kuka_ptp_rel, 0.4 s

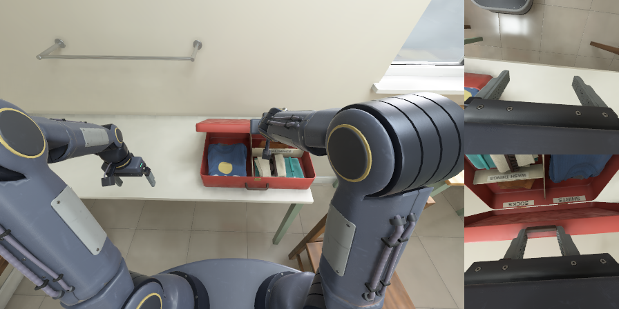R joints -50 34 -41 105 -46 12 57, 588 -116 329, 71 -2 -70, 3 100 0, 50. L joints -14 23 -37 107 -7 48 -16, 412 340 231, 0 0 -100, 1 100 0, 108. Torso joints 592. Base. Head 0 50. Camera 50 1 821, 64 0 -77, 0 -100 0

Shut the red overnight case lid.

R: PTP_REL {A1 -18.14, A2 25.69, A3 -27.14, A4 14.39, A5 11.23, A6 -32.16, A7 10.86}
R: GRIP(40.0)
L: PTP_REL {A1 0.00, A2 0.05, A3 0.01, A4 -0.04, A5 0.02, A6 0.01, A7 0.02}
